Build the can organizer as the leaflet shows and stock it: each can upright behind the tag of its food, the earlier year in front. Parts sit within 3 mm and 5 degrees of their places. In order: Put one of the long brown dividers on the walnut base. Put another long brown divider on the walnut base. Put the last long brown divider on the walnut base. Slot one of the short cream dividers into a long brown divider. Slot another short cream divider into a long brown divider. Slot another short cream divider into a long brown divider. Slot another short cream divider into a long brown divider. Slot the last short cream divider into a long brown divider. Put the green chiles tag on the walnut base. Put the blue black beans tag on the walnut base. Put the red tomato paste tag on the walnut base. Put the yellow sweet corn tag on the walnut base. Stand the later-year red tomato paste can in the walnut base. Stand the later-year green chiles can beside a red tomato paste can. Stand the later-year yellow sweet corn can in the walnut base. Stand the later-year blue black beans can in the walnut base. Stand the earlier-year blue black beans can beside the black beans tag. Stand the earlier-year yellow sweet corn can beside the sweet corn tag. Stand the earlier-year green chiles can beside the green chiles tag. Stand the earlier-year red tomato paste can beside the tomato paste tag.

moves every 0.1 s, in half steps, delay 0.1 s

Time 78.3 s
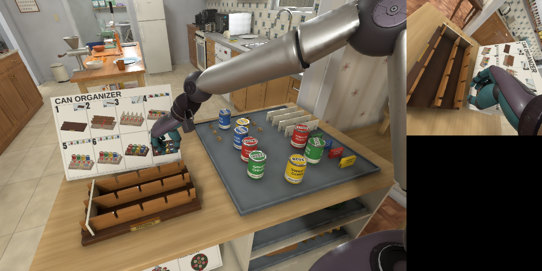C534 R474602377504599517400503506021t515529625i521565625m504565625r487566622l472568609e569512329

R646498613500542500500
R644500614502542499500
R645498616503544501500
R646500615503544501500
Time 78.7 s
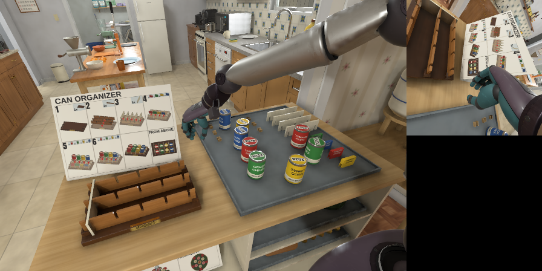C534 R496602394507598516404503528021t515529625i521565625m504565625r487566622l472568609e578510328

R646498615501544502500
R646498615500544500500
R644498614500544500500
R644498614502544499500
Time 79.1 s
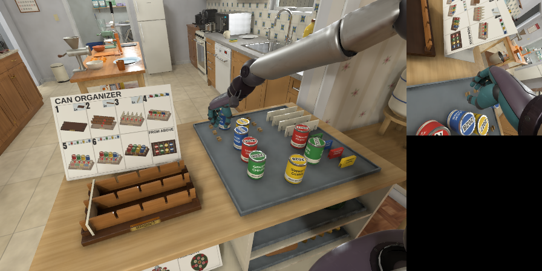C534 R518602412510599514413502549021t515529625i521565625m504565625r487566622l472568609e584510330

R644498614503544501500
R646498613503544501500
R646498613503544501500
R646498615502542499500
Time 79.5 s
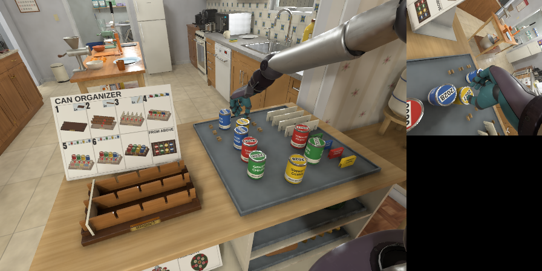C534 R539602430512599512427501568021t515529625i521565625m504565625r487566622l472568609e587512334

R644500614502542499500
R644500614502542499500
R643498612503544501500
R638502608503540501500
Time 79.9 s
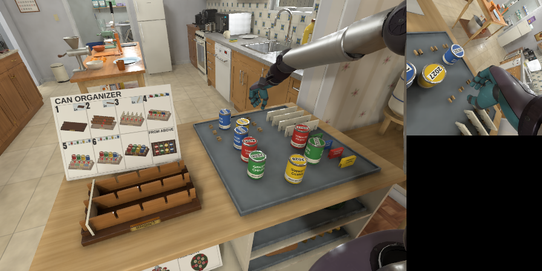C534 R561602448515598509444501583021t515529625i521565625m504565625r487566622l472568609e590518341

R626510599503532501500
R606526583500520500500
R585542564500512500500
R556552542
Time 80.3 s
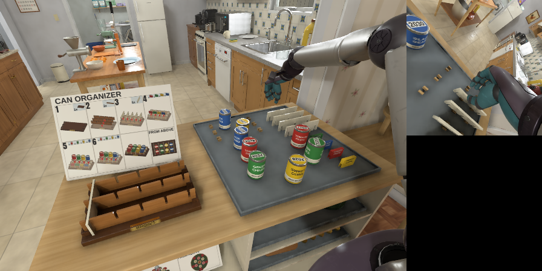C534 R579605462515599507456500590021t515529625i521565625m504565625r487566622l472568609e593528350

R533554523502502499500
R514544510
hold
hold
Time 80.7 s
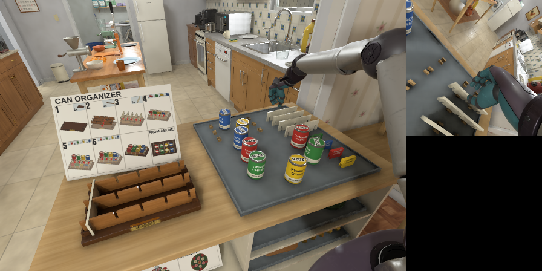C534 R583612465516599507457500590021t515529625i521565625m504565625r487566622l472568609e595533354

R501504497
hold
hold
hold
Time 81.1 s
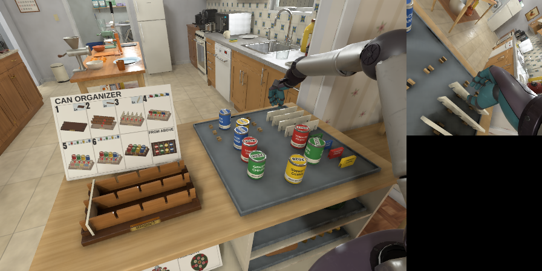C534 R583613465516598508457500590021t515529625i521565625m504565625r487566622l472568609e595533354

hold
R499498498
hold
R497498497
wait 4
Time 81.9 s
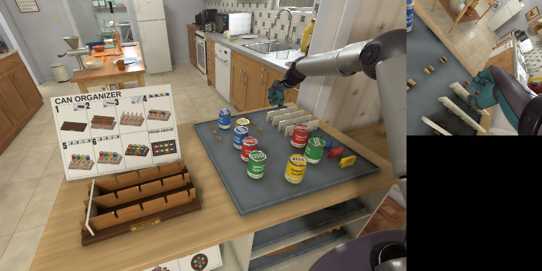C534 R582613465516598508457500590021t515529625i521565625m504565625r487566622l472568609e595533354

R502514499
R502528499
R502544499
R499546498
R499542498
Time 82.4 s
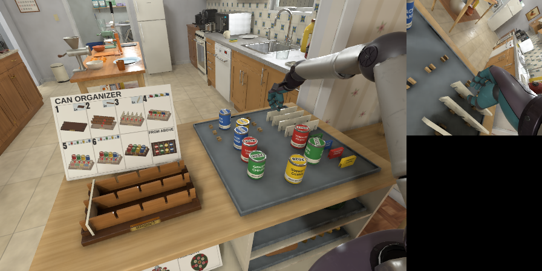C534 R582618465516598507457500590021t515529625i521565625m504565625r487566622l472568609e595535355

R499532498
R501522497
hold
hold
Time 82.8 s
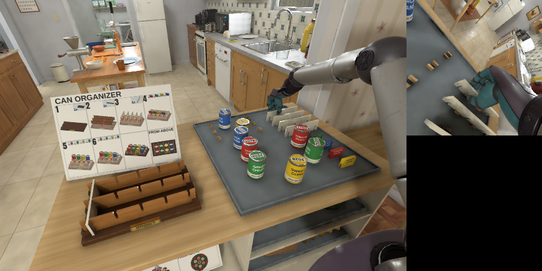C534 R582623465516598507457500590021t515529625i521565625m504565625r487566622l472568609e595537356

Rt500506500i500495500m500495500r500495500l500495500
hold
Rt500506500i500494500m500495500r500495500l500495500
Rt500505500i500494500m500495500r500495500l500495500
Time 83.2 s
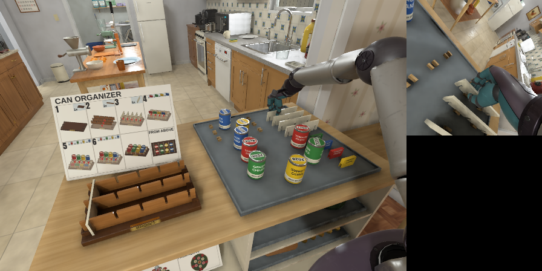C534 R582623465516598508457500590011t515534625i521560626m504560625r487561622l472563609e596537356

Rt500505500i500494500m500495500r500495500l500495500
Rt500505500i500494500m500495500r500495500l501495500
Rt500500499i500499500m500495500r500495500l501495500
Rt500500499m500495500r500495500l500495500
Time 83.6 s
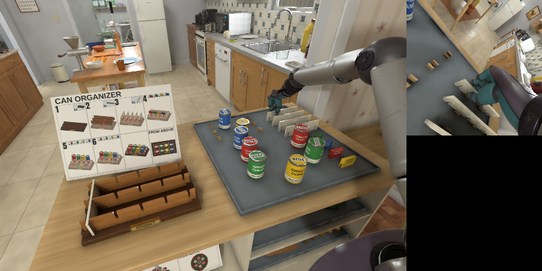C534 R582623465516598508457500590004t515537625i521556627m504554625r487555622l473557609e596537356

Rt500507498i499494498m500500499r500494500l500494500
Rt501513497i499492498m500500499
R499496498t501516495i499491497
R499484498m500498499r501497499
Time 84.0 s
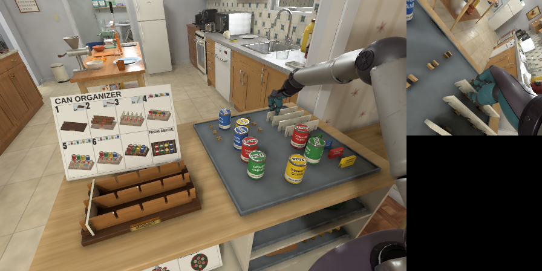C534 R582623465516598508457500590002t515538625i521555626m504554625r487551623l472551609e596537356

R499470498t501514496r501496498
R499446498t501513496
R501432497
R501426497
